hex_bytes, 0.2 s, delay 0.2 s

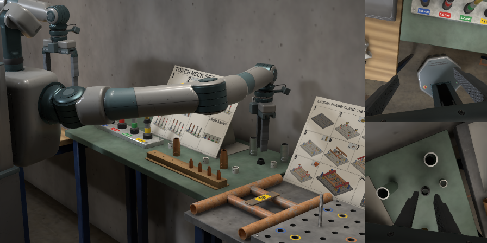R 275 690 1991, -1 100 0, 18 0 -98, 36. L -470 516 2252, 0 100 0, 83 0 -55, 128. Base. Camera 757, 0 29 96, 100 1 0

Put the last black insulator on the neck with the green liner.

8047FD802800800800B7A800800800800800800000800800800
